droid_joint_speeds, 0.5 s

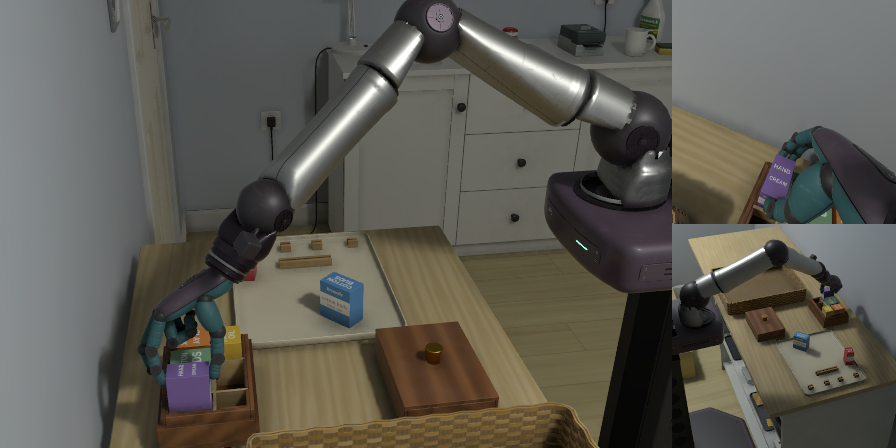R joints 9 64 33 70 -50 13 50, 740 188 107, 1 38 -93, 100 -1 1, 50, tips 16 14 125, 23 79 125, 6 79 125, -10 43 56, -22 41 51. Torso joints 724. Base. Camera 681 1018 725, -15 -88 -45, -99 16 0

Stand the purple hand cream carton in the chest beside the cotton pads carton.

[-0.02, 0.03, -0.04, -0.01, 0.00, -0.05, 0.02, 0.63, 0.000, 0.000, 0.000, 0.000, 0.000, 0.000, 0.000, 0.000, 0.000, 0.000, 0.000, 0.000, 0.000, 0.000, 0.000, 0.000, 0.000, 0.000, 0.000]
